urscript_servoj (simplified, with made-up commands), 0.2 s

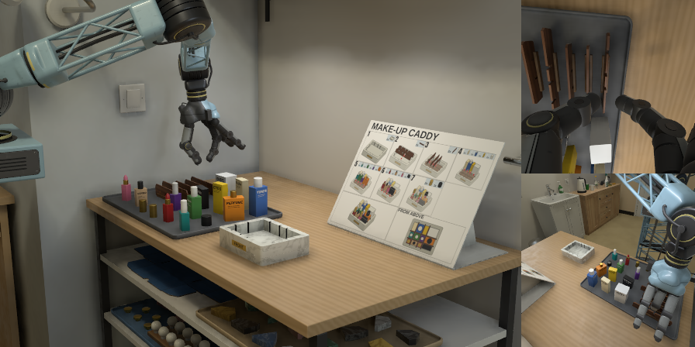R joints 27 67 71 102 -75 66 64, 720 213 120, 9 1 -100, 99 10 9, 20, tips 0 -23 176, 30 123 158, 0 20 178, -30 123 158. Torso joints 531. Camera -156 -1680 544, 48 85 -22, 87 -50 -1
servoj([0.4722, 1.1707, 1.2470, 1.7880, -1.3118, 1.1494, 1.1142])
rq_move(222)
set_thumb([0.000, -0.023, 0.176])
set_index([0.030, 0.123, 0.158])
set_middle([0.000, 0.020, 0.178])
set_ring([-0.030, 0.123, 0.158])
set_torso([0.531])

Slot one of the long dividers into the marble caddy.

servoj([0.4605, 1.1772, 1.2359, 1.7772, -1.3161, 1.1443, 1.1230])
rq_move(235)
set_thumb([0.000, -0.019, 0.176])
set_index([0.030, 0.125, 0.157])
set_middle([0.000, 0.015, 0.178])
set_ring([-0.030, 0.125, 0.157])
